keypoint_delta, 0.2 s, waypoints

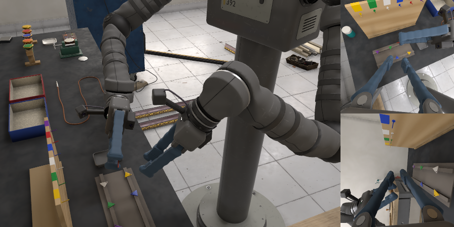R -127 498 540, 7 12 -99, -27 96 10, 19. L -44 491 518, -61 79 7, 15 3 99, 26. Camera 607, 0 57 82, 100 0 0

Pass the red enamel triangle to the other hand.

R498495501488508499495500501 L494498509486489498500500498
